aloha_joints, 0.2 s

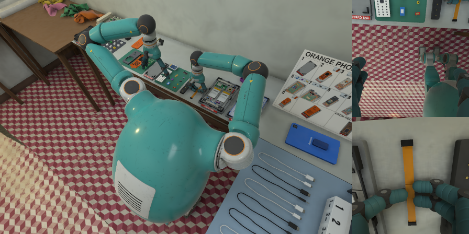R joints 131 19 -92 82 104 -76 -2, 436 133 -7, 1 -3 -100, -1 100 -3, 6, tips 0 -12 130, 12 11 131, -12 11 131. L joints 129 108 -57 139 -46 104 -22, 277 279 200, 0 0 -100, 0 -100 0, 126, tips 0 75 145, 12 -74 147, -12 -74 147. Torso joints 365. Base. Camera -213 -258 827, 42 38 -82, 59 -80 -6
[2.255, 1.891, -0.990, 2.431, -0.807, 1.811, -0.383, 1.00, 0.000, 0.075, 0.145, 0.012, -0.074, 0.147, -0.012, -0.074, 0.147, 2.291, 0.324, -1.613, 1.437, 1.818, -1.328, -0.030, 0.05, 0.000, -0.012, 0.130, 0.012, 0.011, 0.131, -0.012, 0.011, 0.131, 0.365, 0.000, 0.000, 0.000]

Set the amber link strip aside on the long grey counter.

[2.255, 1.891, -0.990, 2.431, -0.807, 1.811, -0.383, 1.00, 0.000, 0.075, 0.145, 0.012, -0.074, 0.147, -0.012, -0.074, 0.147, 2.291, 0.324, -1.613, 1.438, 1.818, -1.327, -0.030, 0.00, 0.000, -0.007, 0.126, 0.012, 0.007, 0.128, -0.012, 0.007, 0.129, 0.365, 0.000, 0.000, 0.000]
